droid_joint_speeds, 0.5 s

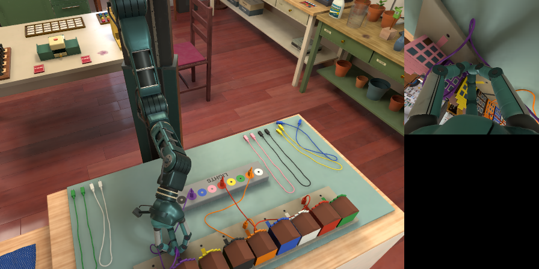R joints -22 28 69 -43 -55 -95, 651 169 895, 45 20 -87, -71 67 -21, 1, tips 0 -13 152, 0 0 148, -11 7 152. Torso joints 736. Base. Camera 1017 253 1708, -72 -2 -70, -2 100 0

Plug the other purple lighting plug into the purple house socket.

[-0.01, -0.04, 0.04, -0.06, 0.03, 0.06, 0.98, 0.000, 0.000, 0.000, 0.000, 0.000, 0.000, 0.000, 0.000, 0.000, 0.000, 0.000, 0.000, 0.000]
